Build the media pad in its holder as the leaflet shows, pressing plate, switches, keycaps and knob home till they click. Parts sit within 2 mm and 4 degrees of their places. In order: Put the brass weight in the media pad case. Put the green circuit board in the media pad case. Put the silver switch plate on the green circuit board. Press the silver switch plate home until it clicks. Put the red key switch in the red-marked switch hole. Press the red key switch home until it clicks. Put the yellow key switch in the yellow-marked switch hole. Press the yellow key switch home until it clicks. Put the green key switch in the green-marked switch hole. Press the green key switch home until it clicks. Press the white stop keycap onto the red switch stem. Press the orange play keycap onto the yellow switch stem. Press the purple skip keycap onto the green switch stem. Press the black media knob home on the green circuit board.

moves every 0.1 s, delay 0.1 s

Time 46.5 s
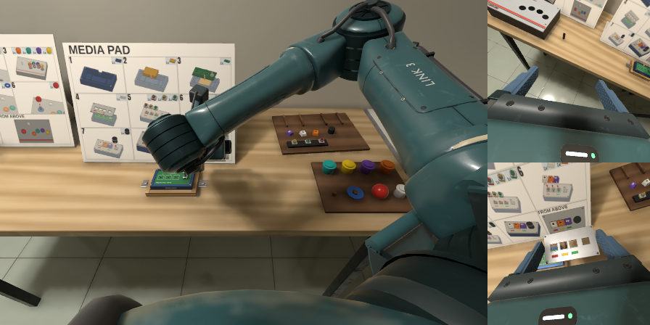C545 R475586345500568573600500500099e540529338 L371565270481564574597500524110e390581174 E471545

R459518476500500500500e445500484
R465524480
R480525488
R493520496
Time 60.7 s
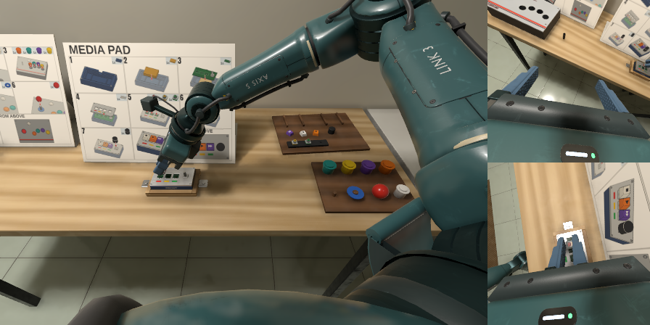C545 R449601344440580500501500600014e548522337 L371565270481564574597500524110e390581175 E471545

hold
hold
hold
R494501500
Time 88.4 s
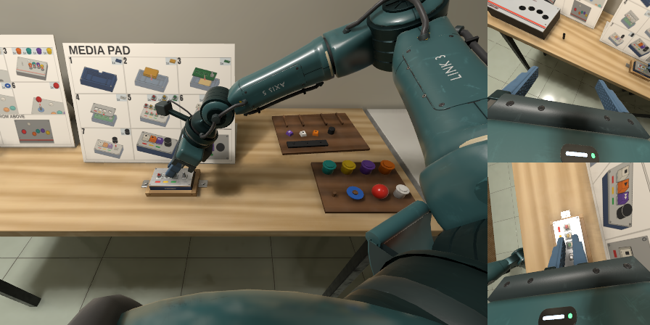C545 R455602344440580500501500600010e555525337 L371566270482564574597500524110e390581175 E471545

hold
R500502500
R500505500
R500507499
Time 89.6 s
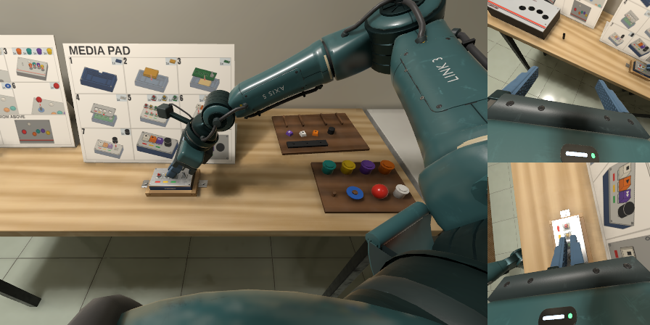C545 R455603344440580501501500600008e555526337 L371566270482564574597500524110e390581174 E471545

hold
hold
hold
R500492501500501500516
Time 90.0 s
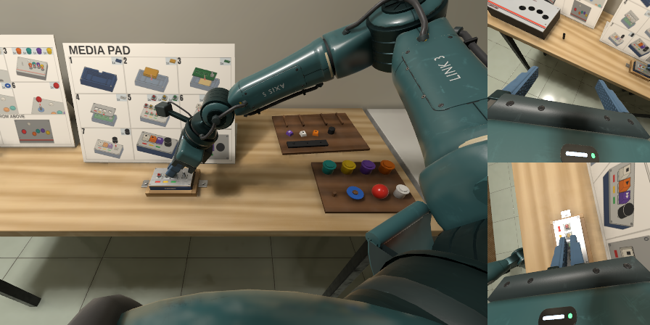C545 R455602344440580500501500600008e555525337 L371566270482564574597500524110e390581174 E471545

R503484501500500500500
R518483505500498499500
R535488510500497498500
R546493514500496498500
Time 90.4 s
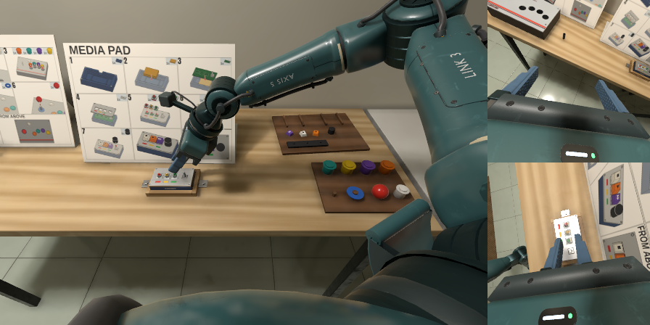C545 R463596346441581500499500600024e564524336 L371566270482564574597500524110e390581175 E471545

R549496515500495498500
R551499516499495498500e543510486
R550500516499495498500e540509484
R551501517500495498500e534509484
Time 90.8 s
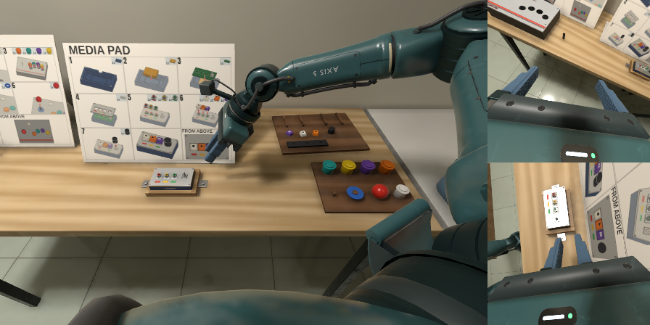C545 R481595352443582496493500600024e578527332 L371565270482564574597500524110e390581175 E471545

R550501518500495498500
R550501519500495498500
R550501520500495498500
R549501521500495498500
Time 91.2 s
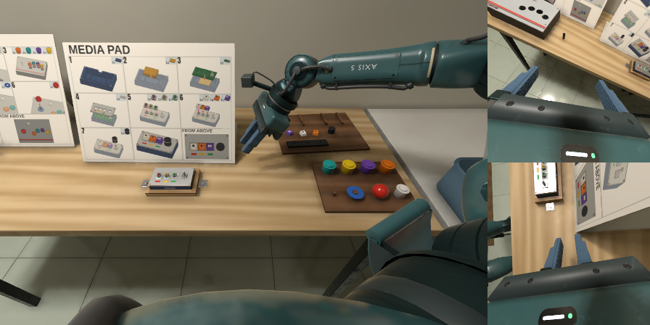C545 R503595360445583492486500599024e592531325 L371565270482564574597500524110e390581175 E471545

R549502521500495498500
R548503522500496497500
R547504524500496497500
R546504526501496498500e502500498
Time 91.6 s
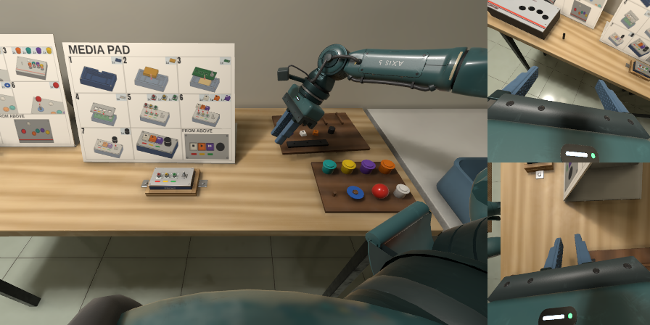C545 R523596369448585489479500598024e599535319 L371565270482564574597500524110e390581175 E471545

R545505528501495498500e496499504
R543505531500496498500e490501509
R539506534500496498500e482502515
R531508537
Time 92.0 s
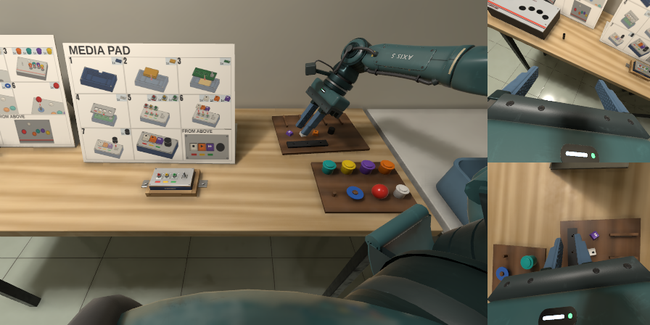C545 R542598382451586486473500596024e598535321 L371566270482564574597500524110e390581175 E471545

R522509538501498499500
R512512527
R504515512
R500512503
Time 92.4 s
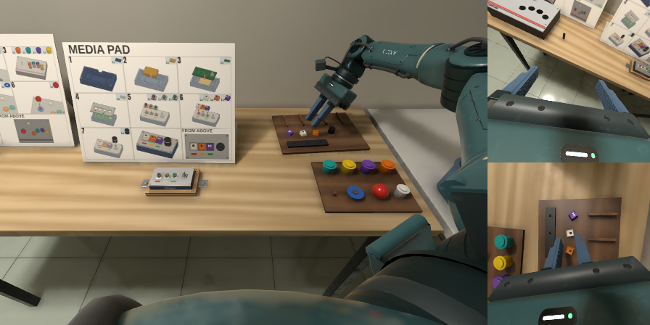C545 R550602394452586485471500596024e586538329 L371565270482564574597500524110e390581174 E471545

hold
hold
hold
R494502498
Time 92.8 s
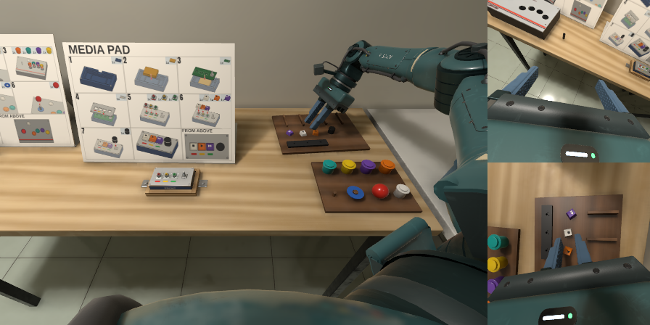C545 R550604395452587486471500596024e584540330 L371565270482564574597500524110e390581175 E471545

R488504496
R487507496
R490510497
R493512498
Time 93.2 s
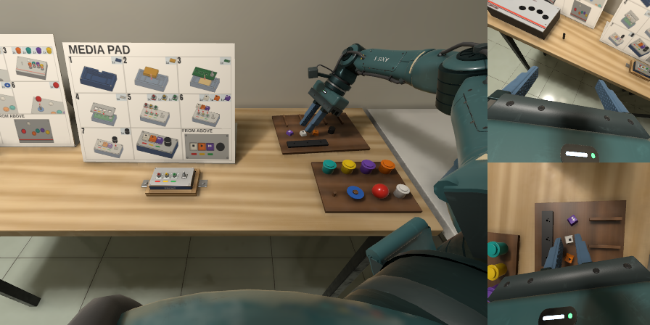C545 R546607393452587486471500596024e585540330 L371565270482564574597500524110e390581175 E471545

R496511498
R498508499
R499505500
R500503500
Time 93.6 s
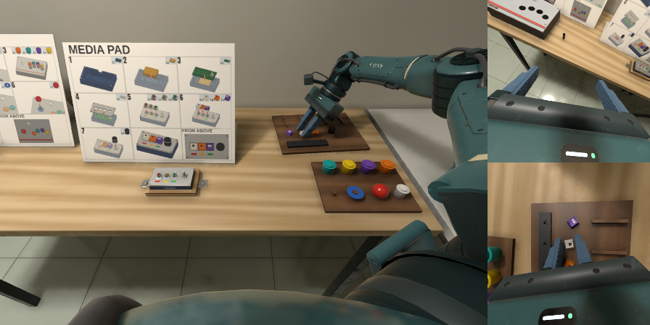C545 R544610393452587486471499596024e584541330 L371565270482564574597500524110e390581175 E471545

hold
hold
R500503500499500499476
hold
hold
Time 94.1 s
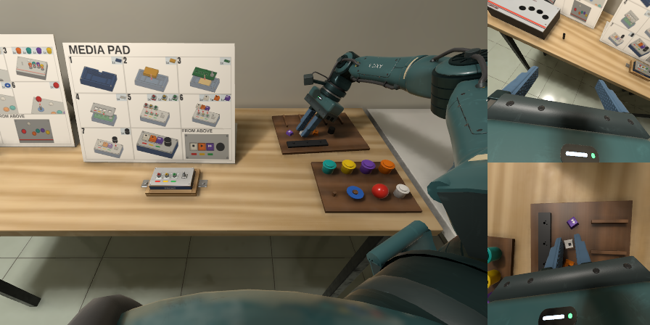C545 R544610393452587486471500596018e584541330 L371565270482564574597500524110e390581175 E471545

hold
R501499498
R501491499
R497481492
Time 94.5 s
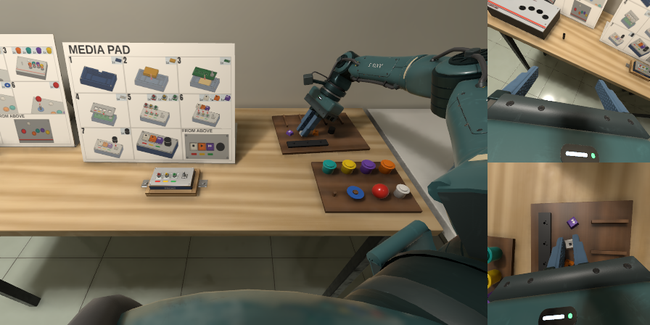C545 R544609393453587485471500596016e584541330 L371565270482564574597500524110e390581174 E471545

R491476479501501500500
R483478467501502500500
R473483463500502501500e525488482
R463487465499503501500
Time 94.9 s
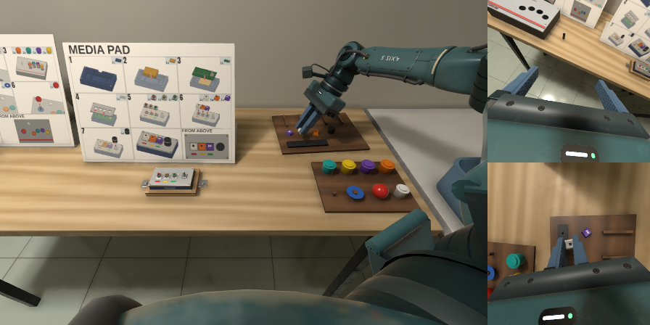C545 R539601383453587487473499596016e593536324 L371565270482564574597500524110e390581175 E471545

R457490468499504500500
R454492471500504500500
R453494474500504501500
R452495476500504501500e490492507
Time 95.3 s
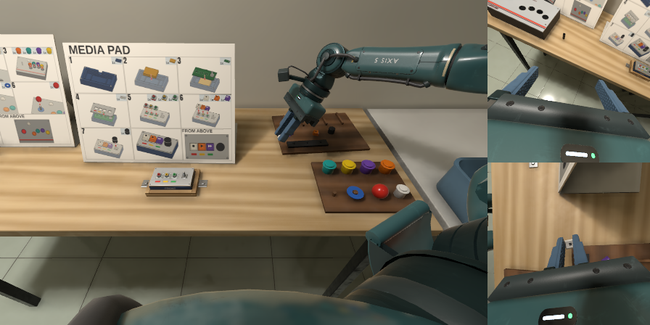C545 R518597368452587490479500598016e596533322 L371565270482564574597500524110e390581175 E471545

R452496478500505500500e484491511
R450496479500505500500e478489514
R450497480500505501500e474489515
R450497481500505501500
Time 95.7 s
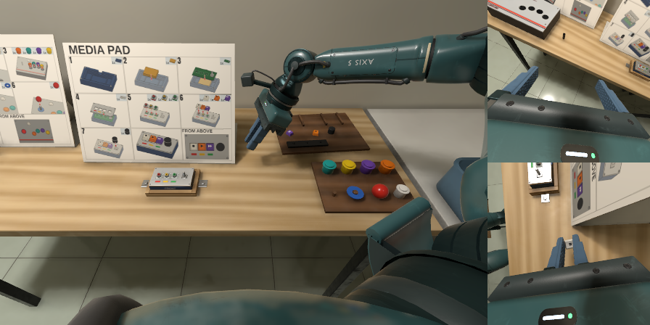C545 R500596360451587493485500599016e591530325 L371565270481564574597500524110e390581175 E471545

R450497482500505500500
R449498483500504500500
R449499483500504501500
R449499484500505501500e455486511
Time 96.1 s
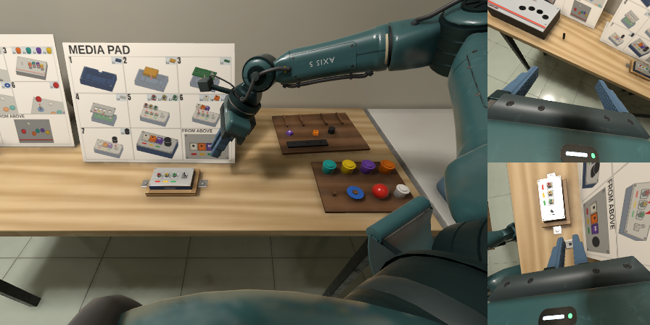C545 R476595352450587496492500600016e572524333 L371565270481564574597500524110e390581175 E471545

R448499484500505500500e450486509
R449500486501505500500e451489506
R453504487501505501500e453493503
R465508491500504501500
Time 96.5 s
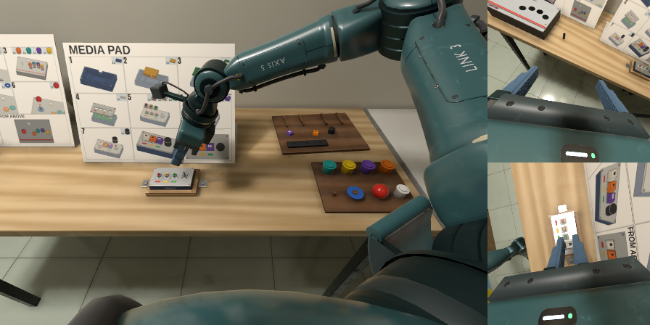C545 R457595346450587499498500600016e556520336 L371565270481564574597500524110e390581175 E471545

R483513495
R496512499
R501507500
hold
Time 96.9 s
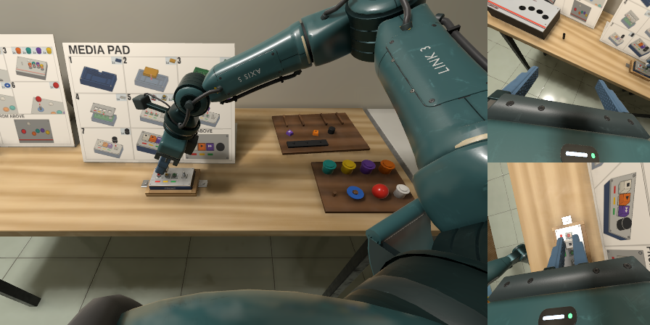C545 R450599344450586500501500600016e546521336 L371565270481564574597500524110e390581174 E471545

hold
hold
R491502501
R483504500
R486507499
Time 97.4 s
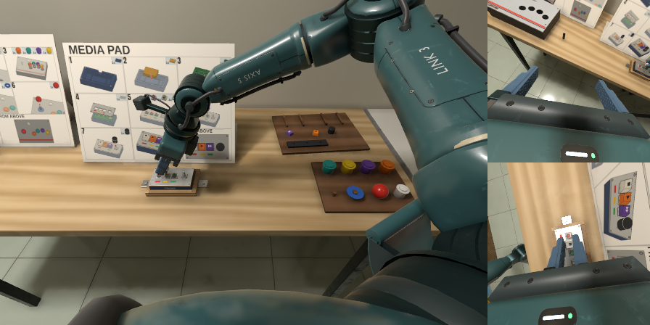C545 R449600344450586500501500600016e545522337 L371565270481564574597500524110e390581175 E471545

R495508500501500500500
R500508500
R500507500
R500509500
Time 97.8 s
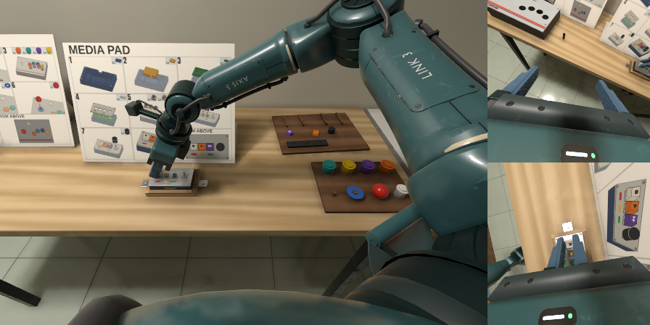C545 R446603344450587501501500600016e541524337 L371565270482564574597500524110e390581175 E471545

R500510500
R500511500
R500514500
hold
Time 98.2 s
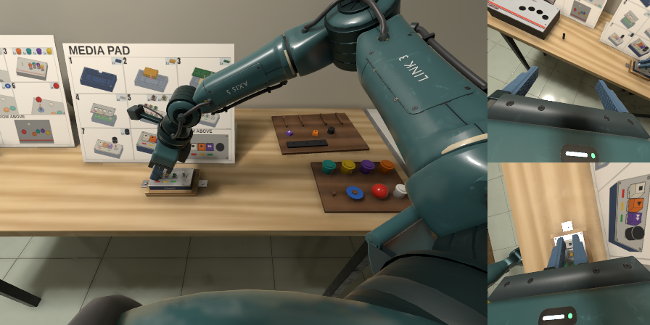C545 R445605344449586501501499600016e540525337 L371565270481564574597500524110e390581175 E471545

R500512500
R500506500
R500499500
R500498500
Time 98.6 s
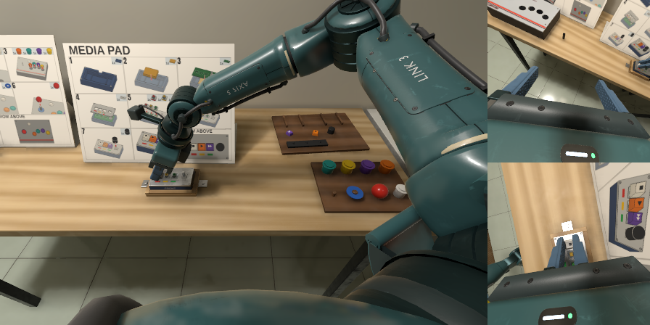C545 R446605344449586501501500600016e541525337 L371565270482564574597500524110e390581175 E471545

hold
hold
hold
R500500500500500500510
R500500500500500500508
